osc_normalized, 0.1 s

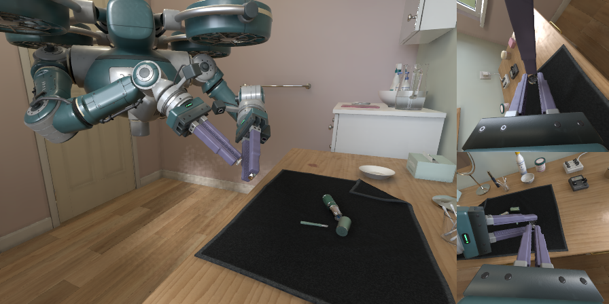R 409 163 168, 51 59 -63, 56 -78 -28, 6. L 429 192 142, 75 -34 -57, -65 -21 -73, 20. Camera 829 5 291, -91 33 -25, 33 94 0

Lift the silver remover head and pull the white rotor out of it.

[0.011, -0.008, -0.031, -0.019, -0.002, 0.027, 0.85, 0.000, 0.010, -0.024, -0.033, 0.025, 0.014, 0.64]
